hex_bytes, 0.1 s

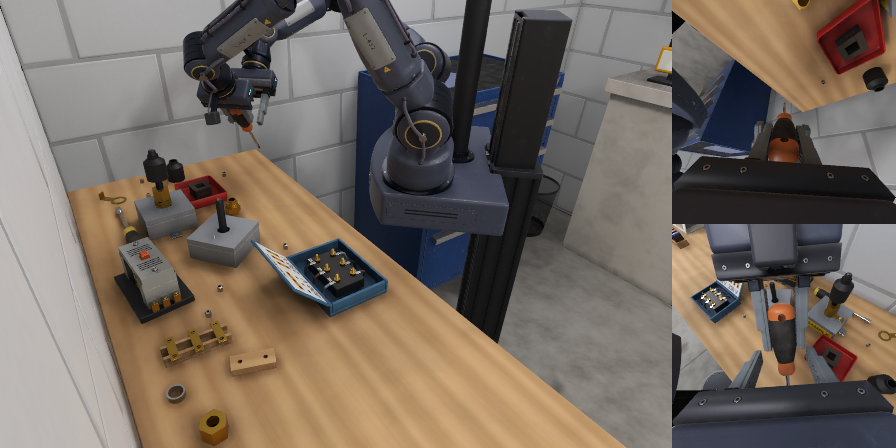R -216 371 1066, -13 71 -69, -98 0 18, 62. L -223 358 1044, 13 75 65, -98 1 19, 32. Base. Camera 1425, 0 53 85, 100 0 0

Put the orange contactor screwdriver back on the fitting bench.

800800800800800800707800800800800800800FF8800800800
